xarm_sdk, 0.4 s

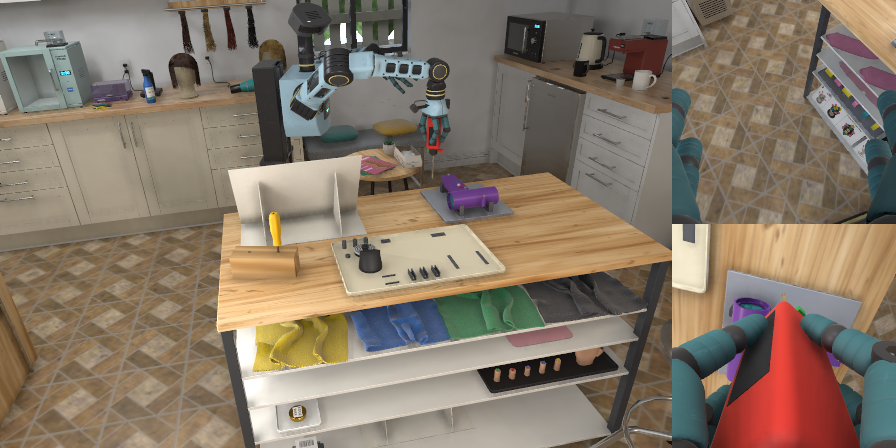R 512 -376 275, 0 1 -100, -48 88 1, 18, tips 19 -17 130, 19 18 130, -19 18 130, -19 -17 130. L 464 277 315, 75 -25 -61, -32 -95 0, 112, tips 19 66 131, 19 -66 131, -19 -66 131, -19 66 131. Base. Camera 344 -1969 793, -10 88 -46, 99 8 -6
right.set_servo_cartesian([512.2, -376.4, 275.4, 179.4, 0.1, -151.5])
right.set_gripper_position(140)
right.move_thumb(18.8, -16.9, 129.6)
right.move_index(18.6, 17.7, 129.9)
right.move_middle(-18.6, 17.9, 130.1)
right.move_ring(-18.6, -17.3, 130.3)
left.set_servo_cartesian([463.8, 276.5, 315.0, 179.9, -52.6, -18.4])
left.set_gripper_position(850)
left.move_thumb(18.6, 66.0, 131.1)
left.move_index(18.6, -66.1, 131.0)
left.move_middle(-18.6, -66.1, 131.0)
left.move_ring(-18.6, 66.1, 131.0)
base.move(0.0, 0.0, 0.0)

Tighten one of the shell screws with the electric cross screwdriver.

right.set_servo_cartesian([508.3, -377.9, 277.7, 179.4, 0.2, -151.5])
right.set_gripper_position(26)
right.move_thumb(17.5, 8.5, 117.4)
right.move_index(20.6, -22.3, 102.9)
right.move_middle(-16.6, -23.0, 102.2)
right.move_ring(-16.6, 23.7, 102.3)
left.set_servo_cartesian([460.0, 275.3, 316.8, 179.9, -52.7, -18.4])
left.move_thumb(18.6, 66.1, 131.0)
left.move_ring(-18.6, 66.2, 131.0)
base.move(29.3, 7.9, 0.0)
